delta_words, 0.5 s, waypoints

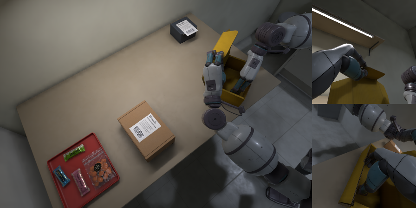R 391 754 489, -10 99 5, -52 -1 -85, 90, tips 20 2 153, 29 113 154, 6 113 155. L 231 543 484, 34 12 93, 46 84 -28, 0, tips 21 -48 153, 30 -66 154, 6 -66 154. Base. Camera 776, -4 89 45, 100 4 0

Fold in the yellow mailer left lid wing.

R down 10 away 1 tipaway 0 close 2t502501500i501500500m500500500 L left 7 up 7 away 3 tipnear 6 tipright 10t502485495i500509497m501508496 B500500500
